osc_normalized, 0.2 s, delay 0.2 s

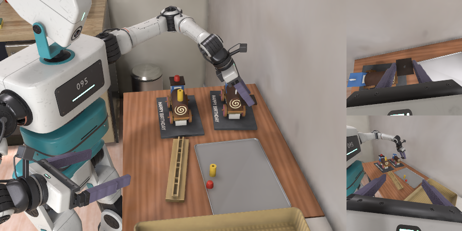R 400 -222 319, 21 91 -35, 98 -21 4, 128. L 527 439 161, 48 29 -83, 53 -85 0, 58. Base. Camera 846 -671 929, -40 69 -60, 87 49 -2

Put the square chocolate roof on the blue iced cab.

[0.000, 0.000, 0.000, 0.000, 0.000, 0.000, -1.00, -0.163, 0.214, 0.068, -0.004, 0.000, -0.024, 0.11, 0.000, 0.000, 0.000]
